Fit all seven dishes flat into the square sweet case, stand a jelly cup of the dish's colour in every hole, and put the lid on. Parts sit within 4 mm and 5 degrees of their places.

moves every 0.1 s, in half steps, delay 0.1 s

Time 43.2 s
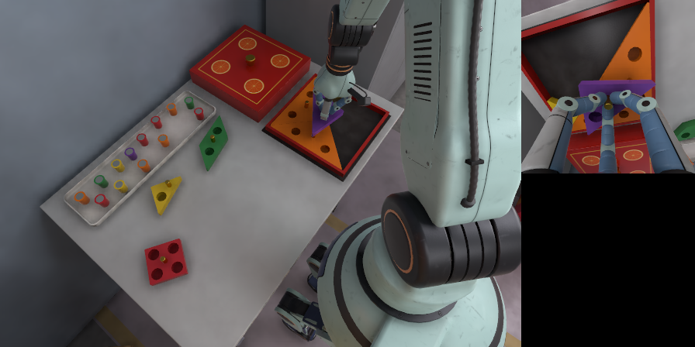C562 R546661383500600499401500483007t500489645i510506645m490505645e543523339

R612504520500472497500
R606514519500478497500
R597524517501484498500
R569530511
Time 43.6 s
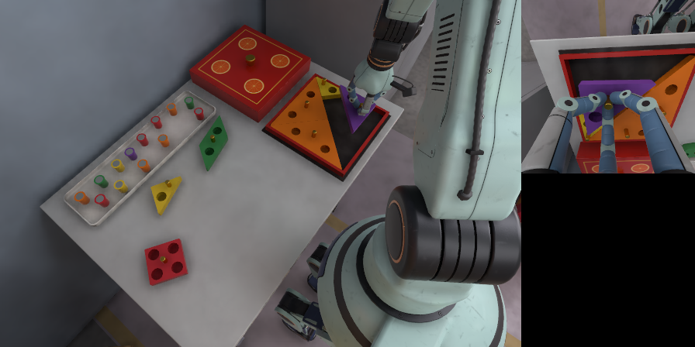C562 R569663387500600499406499466007t500489645i510506645m490505645e555525343

R538528506
R514516501
R503504500
R500500500
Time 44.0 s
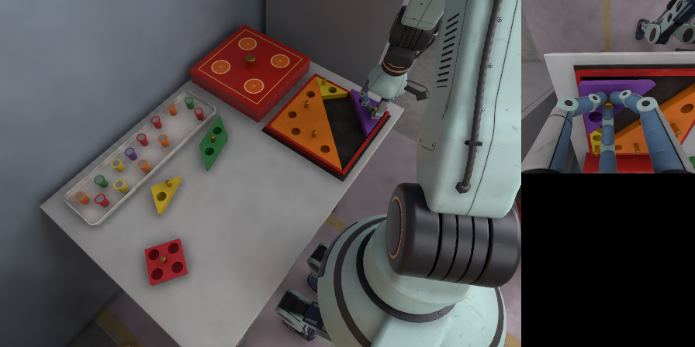C562 R576668389500600500407500464007t500489645i510506645m490505645e561530348

hold
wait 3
R500500500
R502502501
R502506501
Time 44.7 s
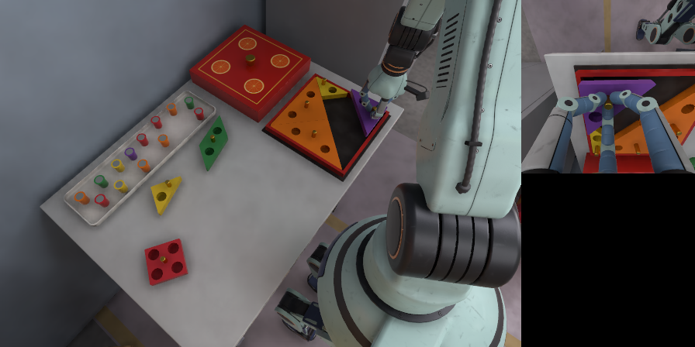C562 R576668389500600500407500464007t500489645i510506645m490505645e561530348

R502510501
R500510500
R500510500
R500510500500502500500
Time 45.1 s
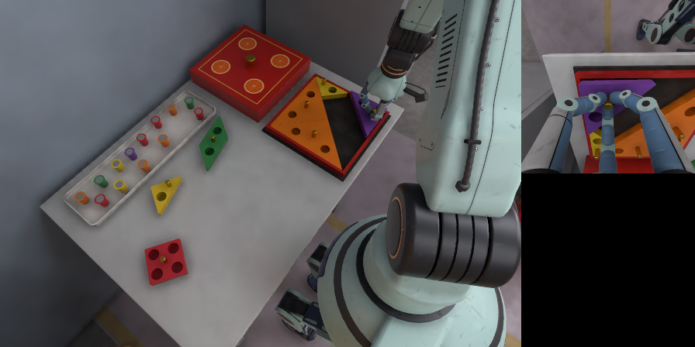C562 R577670389500600500407500464007t500489645i510506645m490505645e561531349

R503510500
R504510501
R504510501
R503512500
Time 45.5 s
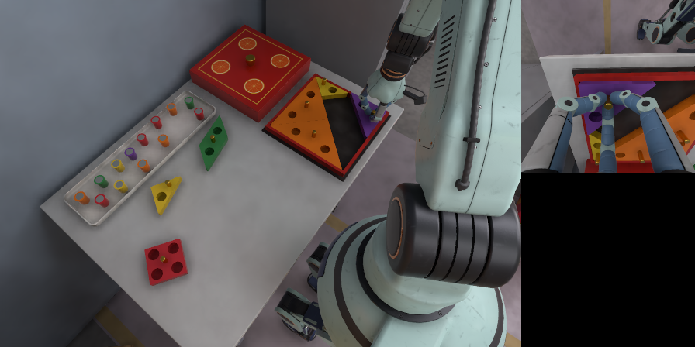C562 R577672389500600500407500464007t500489645i510506645m490505645e562533350

R500512500
R500508500
hold
hold
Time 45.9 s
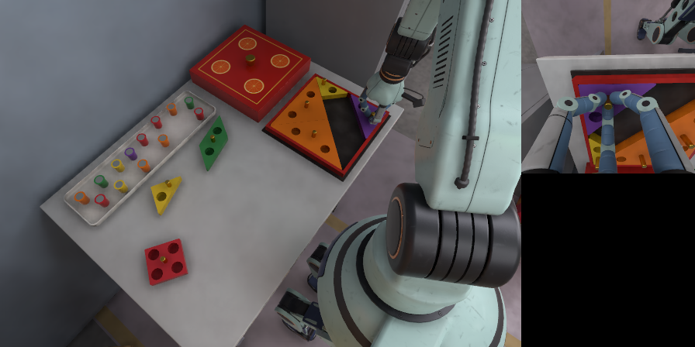C562 R577674389500600500407500465007t500489645i510506645m490505645e562534352

Rt500507496i490494494m510494494
R500498500t500502499i497498498m503498498
Rt500499500i501501500m499501500
R500496500t500497500i503502500m497502500
R500482500t500497500m497502500
R496466499
R474450495500504500500t500498500i502501500m498501500
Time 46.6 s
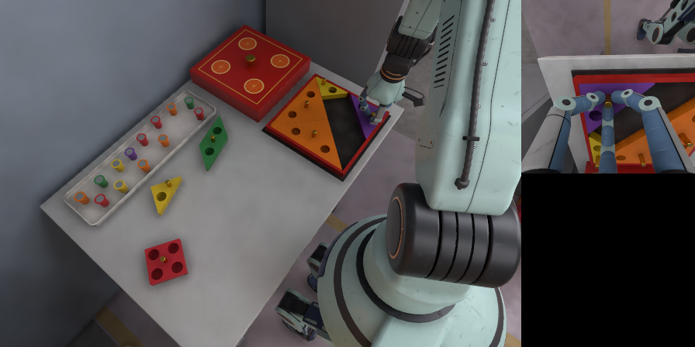C562 R577673389500600500407500464013t500486645i513507646m487507645e562533351

R446444490500510500500t500498501i502501501m498501501
R418456487500522500500t500497501i502501501m498502501
R402476485499534502500i502501501
R396492485499540502500
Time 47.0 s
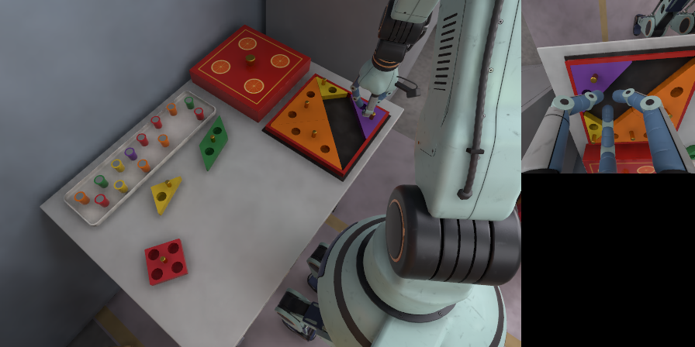C562 R567662387501600500404501473018t500483646i515508646m485508646e555525343

R395498484500544500500
R394500481499546502500
R394500481499546502500
R393500483499546502500
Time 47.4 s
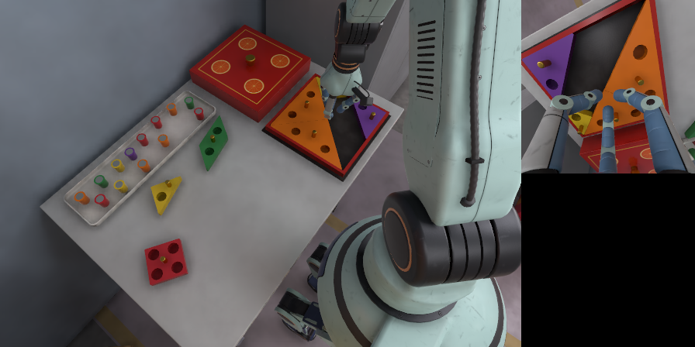C562 R544661383501600500400501505020t500482647i516509647m484509646e543523339

R395500484500546503500
R393500483500546503500
R393500483500546503500
R395500484500544503500
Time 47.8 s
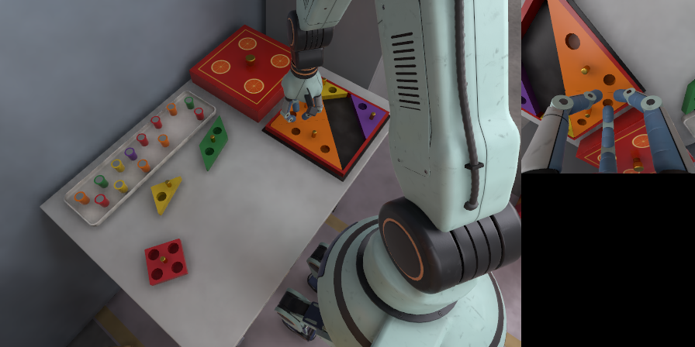C562 R521661380501600500408501538020t500482647i516509647m484509646e532524336

R395500484499546502500
R395500484499546502500
R393502483500546503500
R396502483500546503500
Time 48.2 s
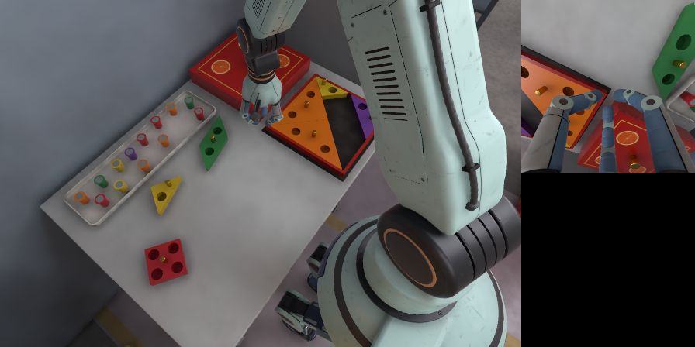C562 R498661376501600499426501567020t500482647i516509647m484509646e521527333

R396506483499544502500
R402518485499534502500
R411528486500526503500
R442532492500514503500
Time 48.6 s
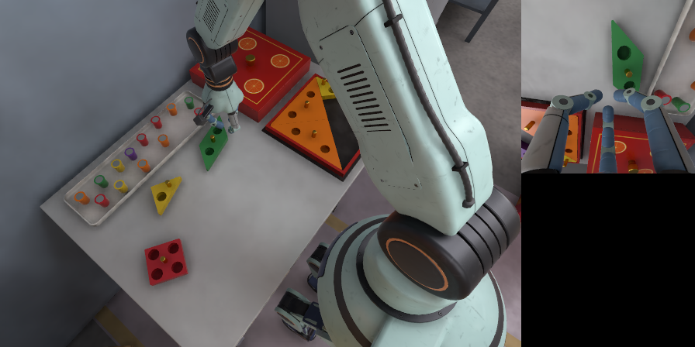C562 R476663372501600499450501586020t500482647i516509647m484509646e510532331

R474530495
R493518500
R500508500500500500500
hold
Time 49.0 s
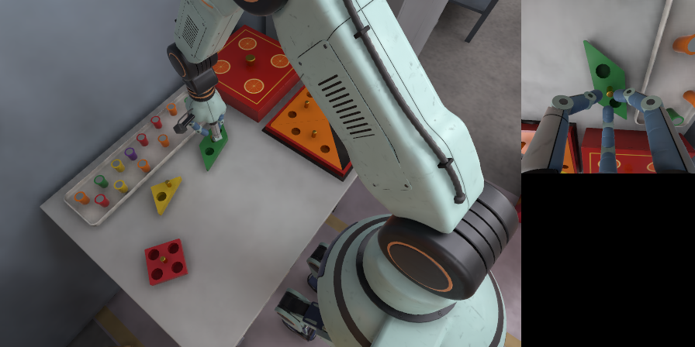C562 R467669371500600499455501589020t500482647i516509647m484509646e505538332

hold
hold
R498508499
R496518499t500501500i499500500
R496528499t500504499i495497498m505497498
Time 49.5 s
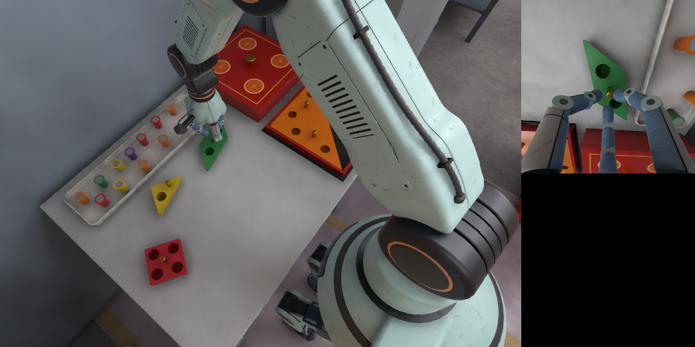C562 R468669371501600499455501589020t500482647i516509647m484509646e504538333

R497532500t500505500i496498500m504498500
R500524500t500504500i496498500
R500514500t500504501i497499501m502498501
Rt500504500i496498500m503498500
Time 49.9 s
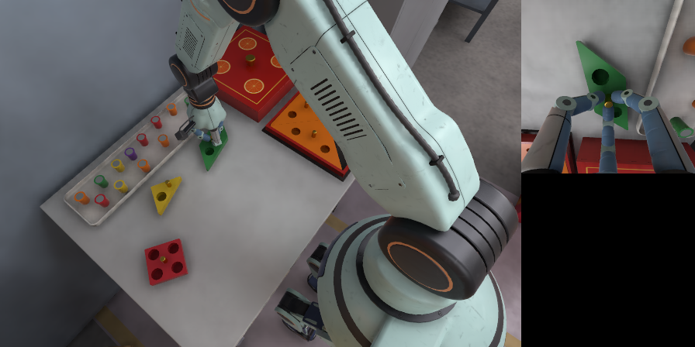C562 R467675371501600499455501589012t500486646i512507646m488507646e502542334

Rt500503498i495497497m504497497
R500506500t500507495i490494493m510494493
R500502500t500511493i485491490m515492490
R501488498
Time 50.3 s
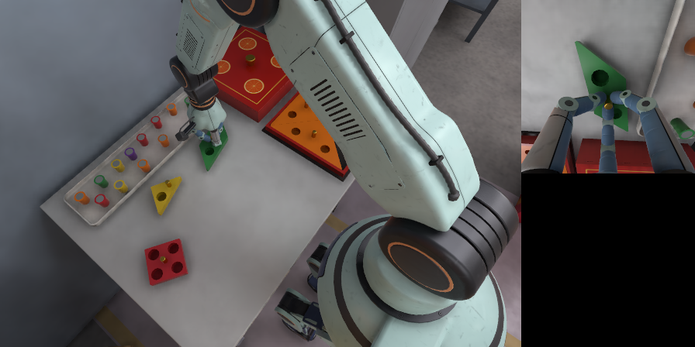C562 R467676371501600499455501589008t500488646i510506646m489506646e502543335

R503470500
R514444501
R530428500i487492492
R561438498500504500500
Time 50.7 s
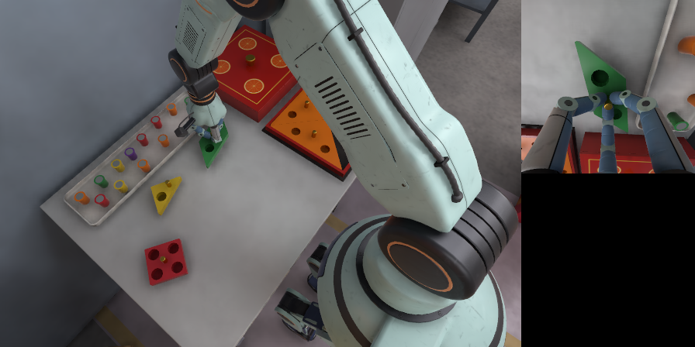C562 R468669371500600499455501589007t500489645i510506645m490506645e505538333

R587460500500506500500
R600482499500506500500
R604494500498508499500
R606498499498508499500
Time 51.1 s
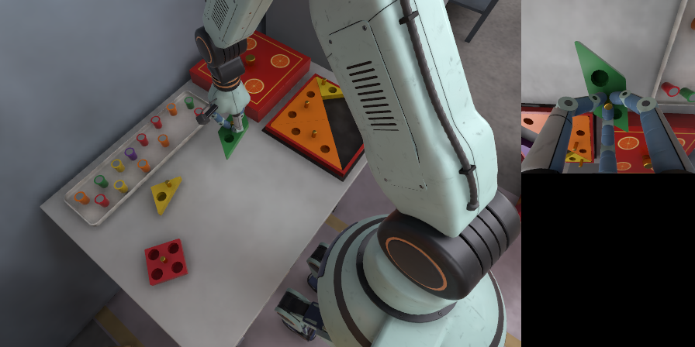C562 R485660371500600500458500591007t500489645i510505645m490506645e516527329

R604500497500508497500
R603500499501508498500
R606500499500508497500
R606500499500508497500
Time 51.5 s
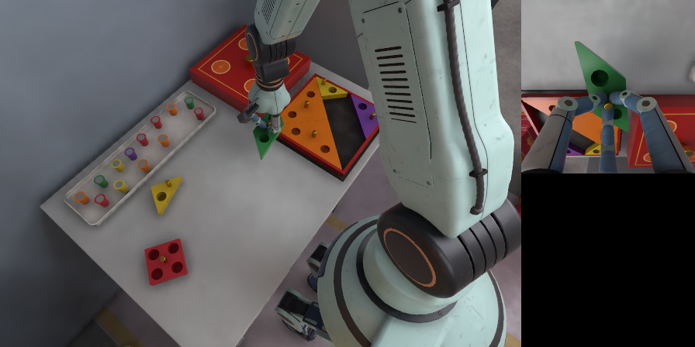C562 R507660370500600500464500593007t500489645i510505645m490506645e526522330

R606500499500506497500
R606500499500506500500
R604500500500508500500
R606502499500508497500
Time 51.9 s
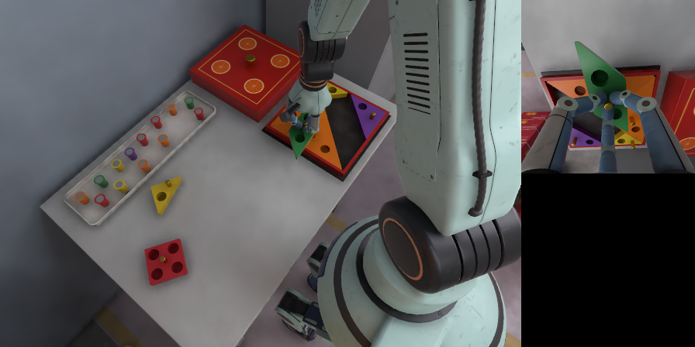C562 R530660370500600499469501595007t500489645i510505645m490506645e536519331

R604508497500508497500
R598518498500506497500
R586528499500504497500
R557534500
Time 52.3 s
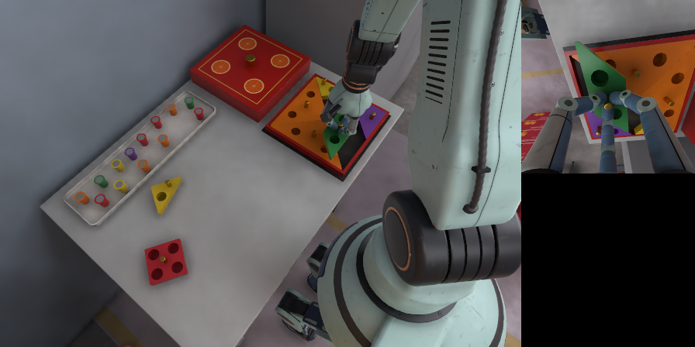C562 R552661369500600499474501597007t500489645i510505645m490506645e547519335

R527532500
R507518500
R500506500
hold
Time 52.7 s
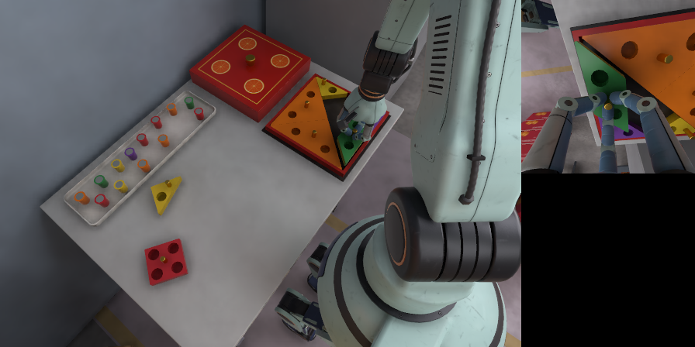C562 R560667369500600499475501597007t500489645i510505645m490506645e551523340

hold
hold
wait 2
R500500500500502500500
R500502500499502502500
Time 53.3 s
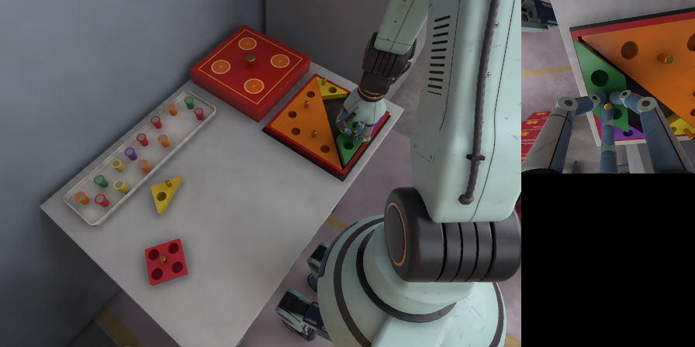C562 R560667369501600499475501597007t500489645i510505645m490506645e551523341

R498506499499502502500
R500510500
R501512498
R501510498
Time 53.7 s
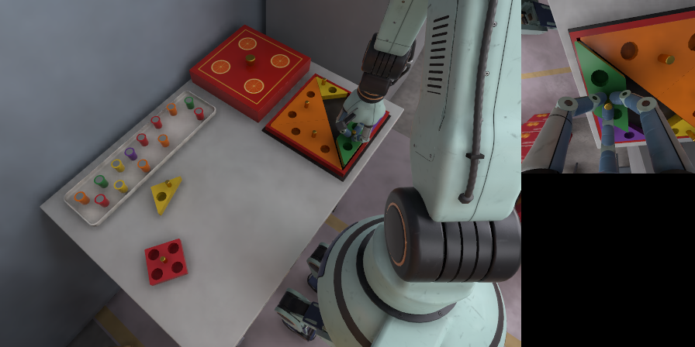C562 R560669369500600498476502597007t500489645i510505645m490506645e551524342

R500510497
R500510497
R500510497
R501510498
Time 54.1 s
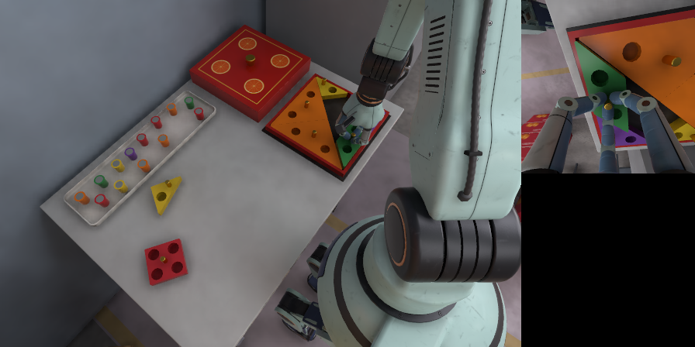C562 R560671369500600498476502597007t500489645i510505645m490506645e551526344

R501512498
R500512500
R500508500
hold
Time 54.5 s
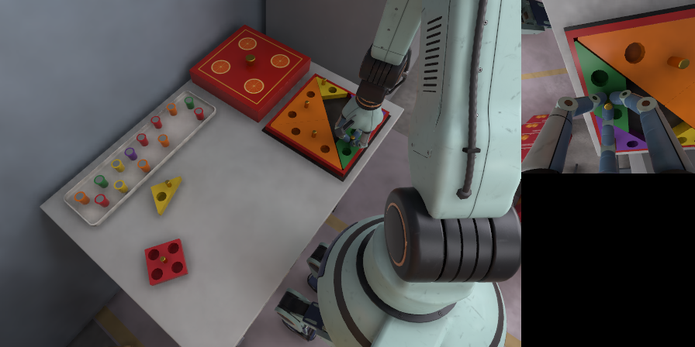C562 R560674368500600498476502597007t500489645i510505645m490506645e552528346

hold
Rt500505498i493496496m507497497
Rt500499500i499500500m501500500
R500498500t500498500i502501500m498501500
R500494500t500496500i503502500m497502500
R500482500
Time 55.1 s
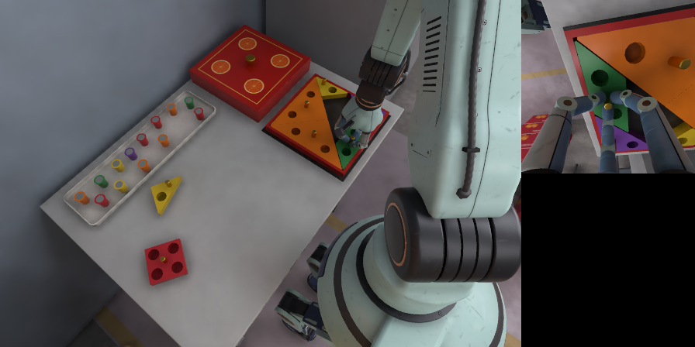C562 R560674368500600498476501597010t500487646i511506646m489506646e552528346

R494466498
R471452489t500498500i502501500m498501500
R442444477500502500500t500498501i502501501m498501501
R418458467t500498501i502501501m498501501
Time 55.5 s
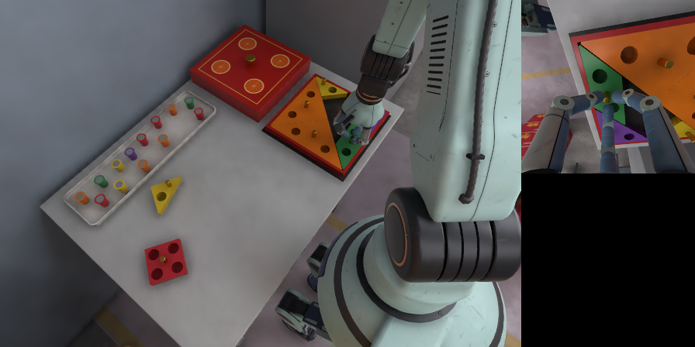C562 R558667368500600499477501597015t500484645i514508645m487508645e550522339

R403478460499504502500
R398492457499506502500t500499500
R398498457i501501500m499501500
R399500455499504502500
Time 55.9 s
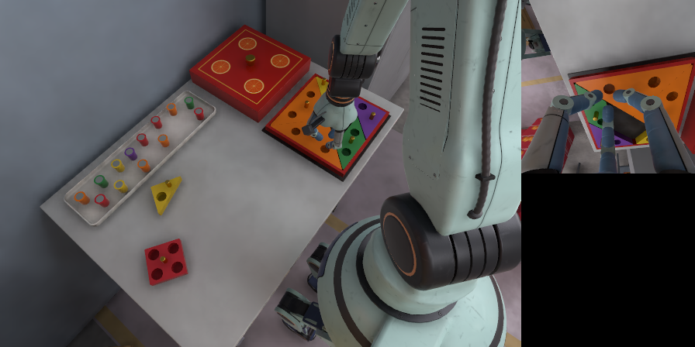C562 R538661359500600499480501598019t500482646i515509646m485509646e539517329

R398500452500506503500
R399500448500506503500
R400500446499506502500
R402500445499506502500
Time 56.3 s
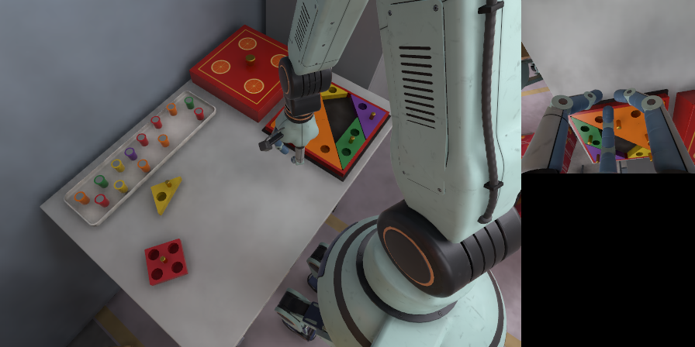C562 R517661349500600500483500599021t500482646i516509646m484509646e528516322

R402500440499506502500
R405500437
R409500435499504502500
R410500431499506502500
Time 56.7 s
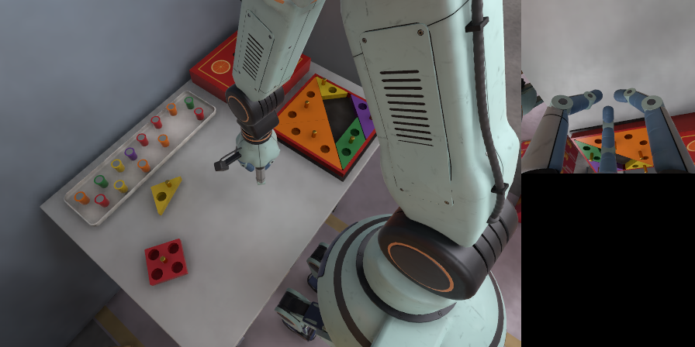C562 R496661337501600500487500599021t500482646i516509646m484509646e519517315

R411500429499506502500
R412500427498506503500
R416502425498506503500
R417502424499506502500
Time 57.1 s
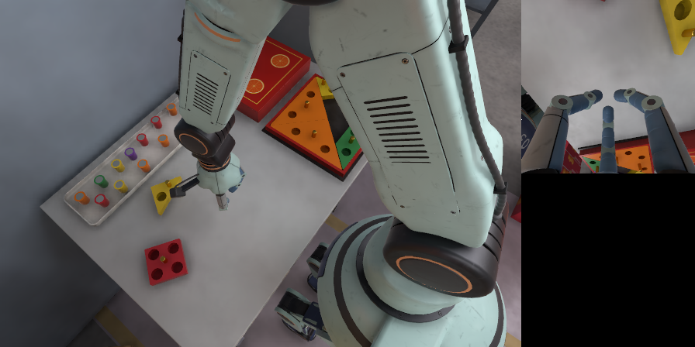C562 R477660322501600500491500600021t500482646i516509646m484509646e510519307

R419502421
R422502420499504502500
R424504421499506502500
R427516424
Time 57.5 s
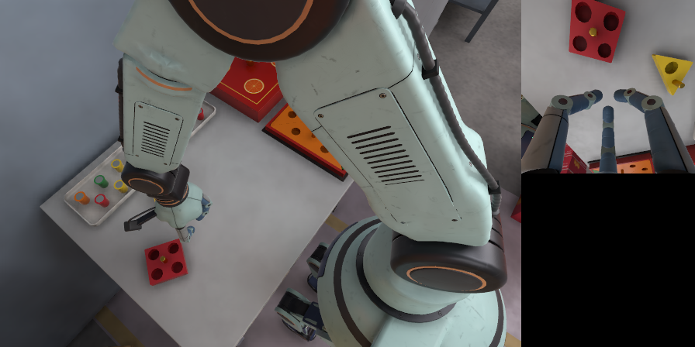C562 R460661305501600500495500600021t500482646i516509646m484509646e502522298

R434528428497502500500
R456534452
R479532477
R493518492
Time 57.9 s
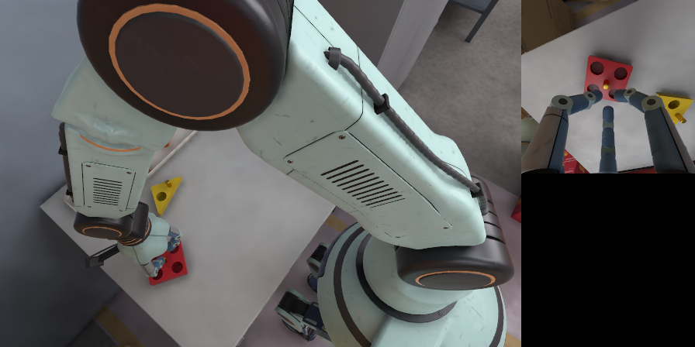C562 R447666291501600500497500600021t500482646i516509646m484509646e492529291

R498506499
hold
hold
hold
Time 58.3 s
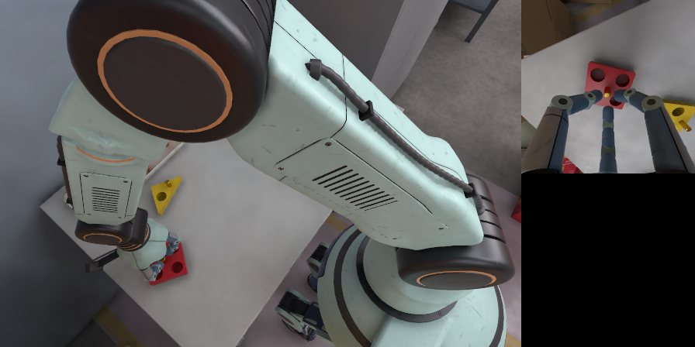C562 R446668290501600499497501600021t500482646i516509646m484509646e490531291

R500508500
R500520497
R500530497t500503499i496497498m504497498
R500534497t500504500i496498500m503498500
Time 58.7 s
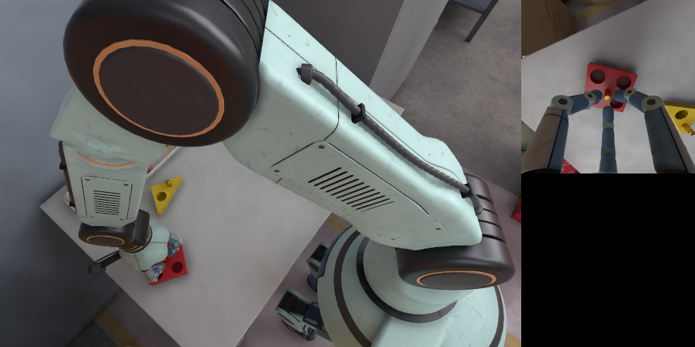C562 R446671290501600499497501600021t500482646i516509646m484509646e489532291

R500528500m503498501
R500516500t500503501i498499501m502499501
R502506501t500504500i497498500m504498500
Rt500504500i496498500m504498500
